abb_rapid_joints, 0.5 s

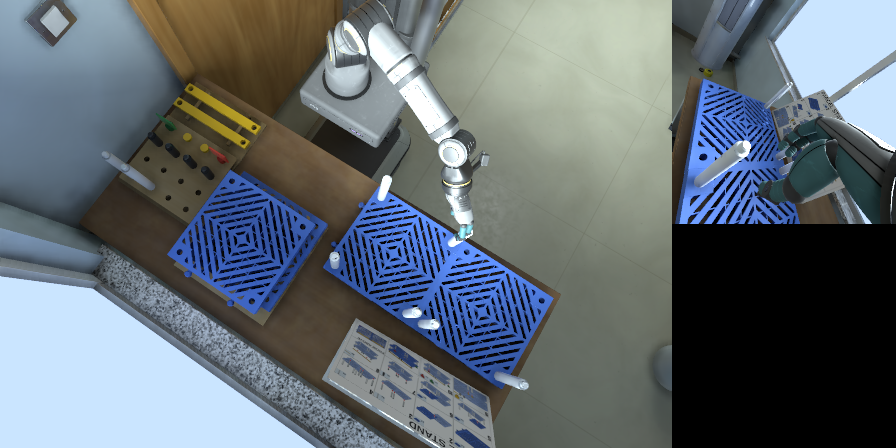R joints -44 22 27 88 -42 36 46, 320 490 240, 8 9 -99, 69 71 12, 45, tips 13 11 104, 18 68 105, 3 69 105. Torso joints 503. Base. Camera 675 377 1264, -18 -13 -98, -55 83 -1
MoveAbsJ [-43.8,21.9,26.8,88.0,-41.6,35.9,46.0], vmax, fine, tool0;
g_MoveTo 44.8;
Set_thumb [12.8,10.9,104.4];
Set_index [17.7,67.9,105.2];
Set_middle [3.0,68.6,105.1];
Set_torso [503.1];
Set_base [0.0,0.0,0.0];

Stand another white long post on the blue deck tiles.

MoveAbsJ [-30.2,4.0,22.8,108.8,-31.1,28.8,40.5], vmax, fine, tool0;
g_MoveTo 45.2;
Set_thumb [13.0,10.7,104.4];
Set_index [17.7,68.3,105.1];
